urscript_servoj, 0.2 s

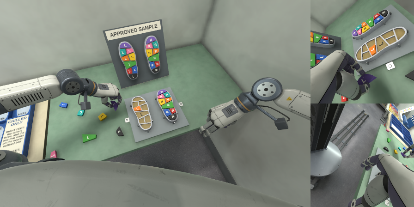R joints 66 63 -84 116 -70 68 105, 365 -188 107, 0 1 -100, -49 87 1, 86, tips 15 -4 124, 24 98 126, 6 98 126, -10 40 66, -22 39 60. L joints 37 76 -61 119 77 -41 -13, 428 260 75, -1 0 -100, -62 79 1, 10, tips 15 -30 124, 15 -63 125, 6 -45 63, -10 -42 56, -22 -42 51. Torso joints 727. Base. Head 10 57. Camera 118 12 625, 53 9 -84, 17 -99 0
servoj([1.1511, 1.0910, -1.4721, 2.0231, -1.2275, 1.1794, 1.8244]) # right
rq_move(25) # right
set_thumb([0.015, -0.004, 0.124]) # right
set_index([0.024, 0.098, 0.126]) # right
set_middle([0.006, 0.098, 0.126]) # right
set_ring([-0.010, 0.040, 0.066]) # right
set_little([-0.022, 0.039, 0.060]) # right
servoj([0.6520, 1.3180, -1.0632, 2.0847, 1.3431, -0.7105, -0.2323]) # left
rq_move(230) # left
set_thumb([0.015, -0.030, 0.124]) # left
set_index([0.015, -0.063, 0.125]) # left
set_middle([0.006, -0.045, 0.063]) # left
set_ring([-0.010, -0.042, 0.056]) # left
set_little([-0.022, -0.042, 0.051]) # left
set_torso([0.727])
set_base([0.000, 0.000, 0.0000])
set_head([0.1715, 1.0011])

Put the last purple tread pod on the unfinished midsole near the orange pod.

servoj([1.1507, 1.0908, -1.4722, 2.0223, -1.2273, 1.1790, 1.8235]) # right
set_middle([0.006, 0.098, 0.125]) # right
set_ring([-0.010, 0.041, 0.066]) # right
set_little([-0.021, 0.039, 0.059]) # right
servoj([0.5375, 1.1885, -0.9223, 2.1428, 0.9128, -0.8535, 0.3340]) # left
rq_move(255) # left
set_thumb([0.016, -0.038, 0.121]) # left
set_index([0.017, -0.054, 0.122]) # left
set_middle([0.006, -0.044, 0.064]) # left
set_base([0.000, 0.000, -0.0001])
